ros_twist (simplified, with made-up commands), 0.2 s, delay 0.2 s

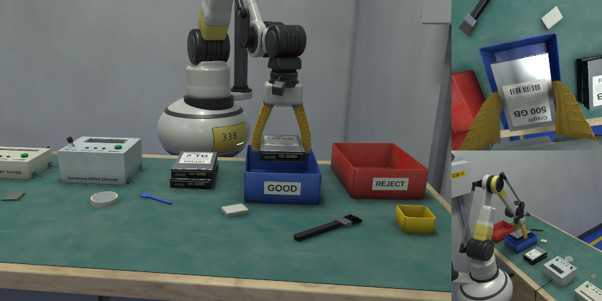R 527 -151 953, 0 0 -100, -68 -73 0, 98. Camera 1197 -859 1249, -75 60 -29, 63 78 0

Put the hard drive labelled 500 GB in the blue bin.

twist: {linear: {x: 0.001, y: 0.001, z: -0.136}, angular: {x: 0.00, y: 0.00, z: 0.00}}
gripper: {position: 0.084}
